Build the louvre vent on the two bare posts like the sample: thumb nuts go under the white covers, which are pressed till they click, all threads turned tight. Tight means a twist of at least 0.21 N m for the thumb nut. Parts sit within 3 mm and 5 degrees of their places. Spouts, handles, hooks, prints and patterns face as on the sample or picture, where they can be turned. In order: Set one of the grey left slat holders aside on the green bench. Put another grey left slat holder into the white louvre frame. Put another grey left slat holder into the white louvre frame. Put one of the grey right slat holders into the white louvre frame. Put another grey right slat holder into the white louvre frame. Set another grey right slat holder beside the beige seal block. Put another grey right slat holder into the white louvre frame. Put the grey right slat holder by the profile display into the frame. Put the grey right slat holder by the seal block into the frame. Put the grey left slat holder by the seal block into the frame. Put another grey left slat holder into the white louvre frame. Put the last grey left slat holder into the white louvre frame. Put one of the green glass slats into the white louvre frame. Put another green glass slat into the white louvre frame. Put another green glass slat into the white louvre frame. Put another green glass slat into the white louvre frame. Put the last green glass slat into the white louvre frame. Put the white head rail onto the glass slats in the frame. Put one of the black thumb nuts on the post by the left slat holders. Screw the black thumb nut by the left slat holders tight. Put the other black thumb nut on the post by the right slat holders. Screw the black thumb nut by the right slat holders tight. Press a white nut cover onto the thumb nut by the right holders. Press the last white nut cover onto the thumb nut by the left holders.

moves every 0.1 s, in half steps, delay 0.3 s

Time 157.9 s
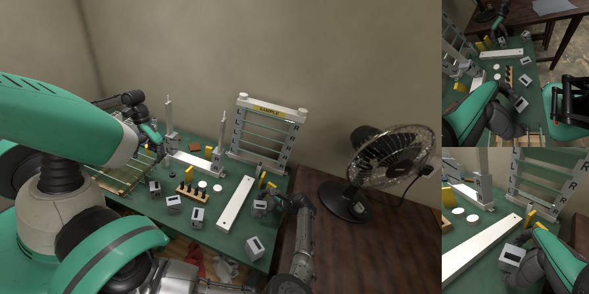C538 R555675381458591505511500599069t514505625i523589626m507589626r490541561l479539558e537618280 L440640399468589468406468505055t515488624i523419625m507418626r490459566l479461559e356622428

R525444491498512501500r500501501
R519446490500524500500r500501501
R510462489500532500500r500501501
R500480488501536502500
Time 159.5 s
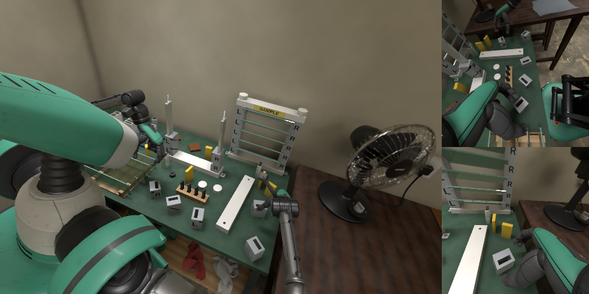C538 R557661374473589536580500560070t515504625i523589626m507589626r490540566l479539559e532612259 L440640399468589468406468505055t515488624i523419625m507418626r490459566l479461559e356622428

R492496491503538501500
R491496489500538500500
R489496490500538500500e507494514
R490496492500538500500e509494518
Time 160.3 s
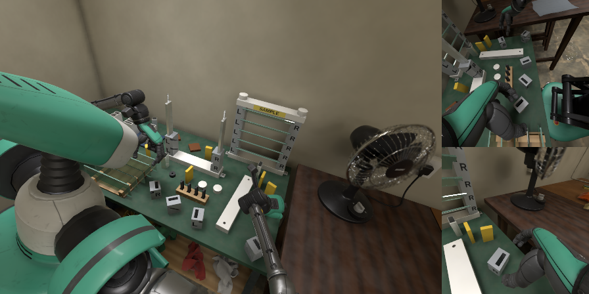C538 R554659370497589546600500507070t515504625i523589626m507589626r490540566l479539559e532611260 L440640399468589468406468505055t515488624i523419625m507418626r490459566l479461559e356622428

R496500498500510500500
hold
hold
hold
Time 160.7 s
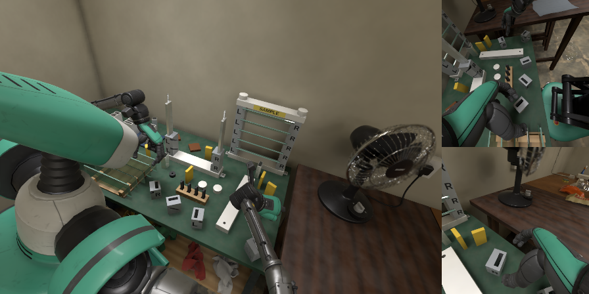C538 R553659369505588547599500490070t515504625i523589626m507589626r490540566l479539559e534611264 L440640399468589468406468505055t515488624i523419625m507418626r490459566l479461559e356622428

hold
R501524516500498500500m500499500
R504548531500496500500t500508500i500496500m499495499r500500499l500500499
R506558534t500501500i500499500m500498500r500500501l500499500
R505552530500498500500t500507500i500496500m500496499r499500500
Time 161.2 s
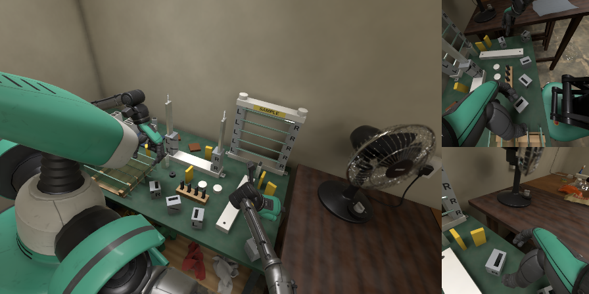C538 R553659369505588547599500489070t515504625i523589626m507589626r490540566l479539559e534611264 L440640399468589468406468505055t515488624i523419625m507418626r490459566l479461559e356622428

R502546525t500498500i500501500m500501500r500500501
R499540520
R499524513
Rm500501500
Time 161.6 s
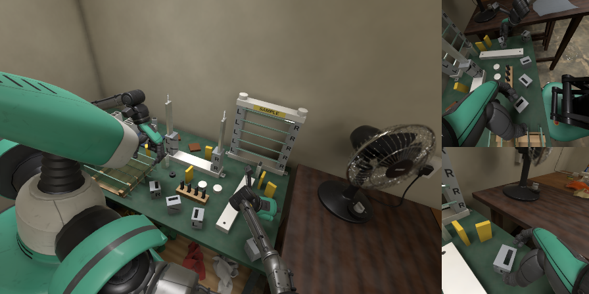C538 R554671376504589546600500491062t515509625i523586626m506585625r490540566l478539559e536614271 L440640399468589468406468505055t515488624i523419625m507418626r490459566l479461559e356622428

hold
hold
hold
hold
R502500499
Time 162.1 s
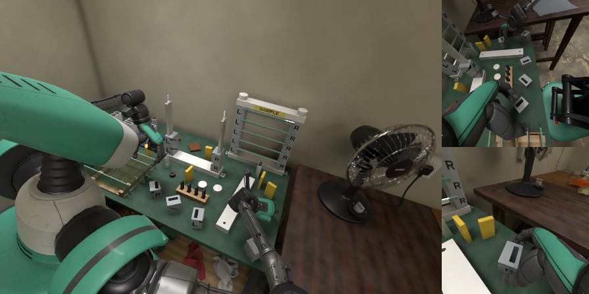C538 R554675379504588546600500491066t515507625i523587626m506587625r490540566l478538559e537616275 L440640399468589468406468505055t515488624i523419625m507418626r490459566l479461559e356622428

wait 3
Rt500503500i500496500m500495500
hold
Rt500503500i500496500m500495500
Rt500503500i500496500m500495500
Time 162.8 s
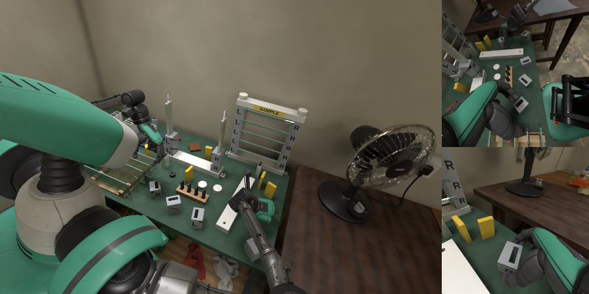C538 R554676378504588546600500491066t515507625i523587626m506587625r490540566l478538559e537616275 L440640399468589468406468505055t515488624i523419625m507418626r490459566l479461559e356622428

Rt500503500i500496500m500495500
Rt500503500i500496500m500495500
Rt500504500i501495500m500495500
Ri501495500m500495500
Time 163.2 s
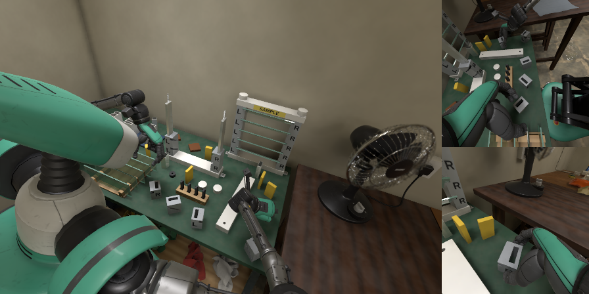C538 R554676378504588546600500491056t515510625i523582626m506580625r490540566l478538559e537616275 L440640399468589468406468505055t515488624i523419625m507418626r490459566l479461559e356622428

Rt500499500i500494500m500501500
Rt499500500i500499500m500499500
Rt500516498i499494499m500493498r500500498l501501499
Rt502532493i499487497m500485496r500500497l501501498
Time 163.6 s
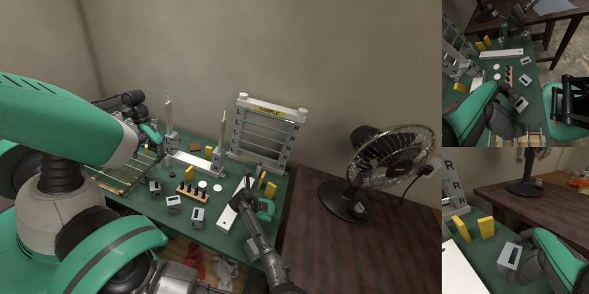C538 R554676378504588546600500491050t516512625i524577626m506576626r490540566l478538559e537616275 L440640399468589468406468505055t515488624i523419625m507418626r490459566l479461559e356622428

Rt504542488i498481495m499481493l501501497
Rt504540488i498481495m499480493r500500497
R500480500t504541487i498478494m499478492r500500497l500500498
R500450500l500500498e500480493
R500426500r499500497l500500498e500472488
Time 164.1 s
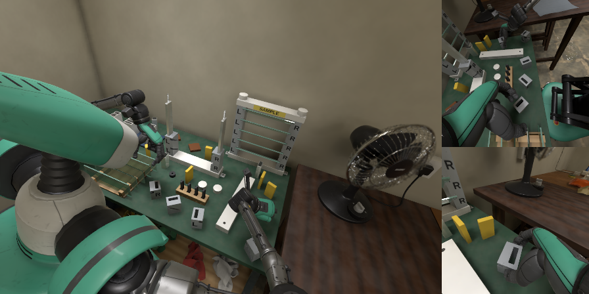C538 R554676378504588546600500491046t515514624i524575625m506576625r491540564l479540557e537616275 L440640399468589468406468505055t515488624i523419625m507418626r490459566l479461559e356622428

R498414501
R497408507499494498500m499478493r500500497l500501498
R492406517499486498500
R485410529500478500500
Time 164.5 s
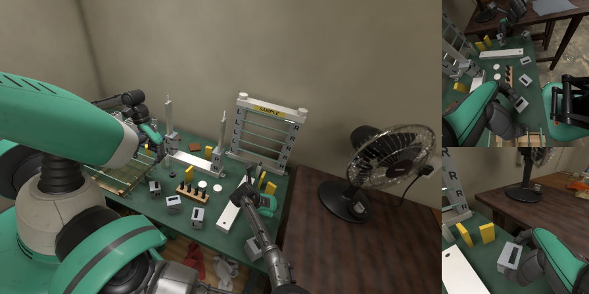C538 R554667378504588547600500491046t515515625i524575625m506575625r490540561l479540555e537613274 L440640399468589468406468505055t515488624i523419625m507418626r490459566l479461559e356622428

R479418540500470500500r500501498l500501498
R476424547500466500500e503474522
R475430550501464502500e503476522
R475432550501464502500i497479495r499502499e502478525
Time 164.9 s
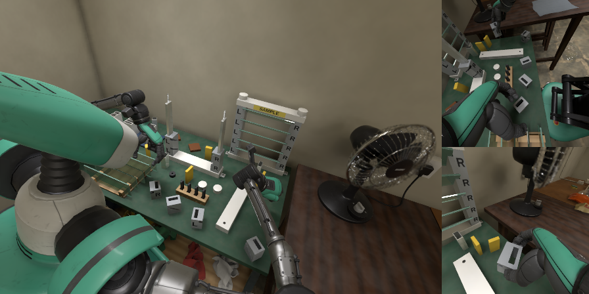C538 R552647382500589546600500500046t515514625i524575625m506575625r490540558l479541553e537608274 L440640399468589468406468505055t515488624i523419625m507418626r490459566l479461559e356622428

R474432548500464500500
R474432548502464499500
R475434550502462499500
R475434550500462500500
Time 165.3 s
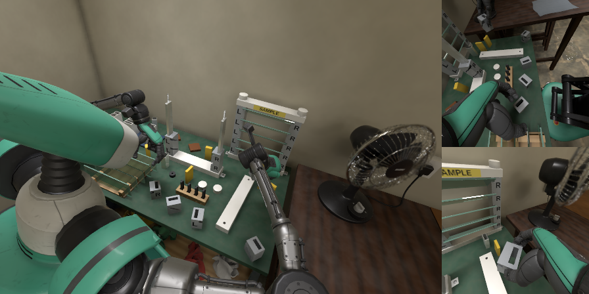C538 R546632392487589544596500526046t515514625i524575625m506575625r490542556l478541551e537603279 L440640399468589468406468505055t515488624i523419625m507418626r490459566l479461559e356622428

R474434551501464502500
R474434551503464501500
R474434548502464499500e491474556
R474434548500464500500e487474561
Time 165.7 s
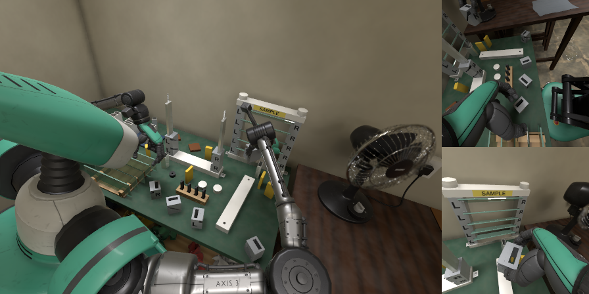C538 R540618402476589539585500552046t515515625i523575625m506575625r490543556l478542551e537599288 L440640399468589468406468505055t515488624i523419625m507418626r490459566l479461559e356622428

R474432551500464500500e482476564
R474434551500464500500e477474570
R474432551502464499500
R476440547502468499500
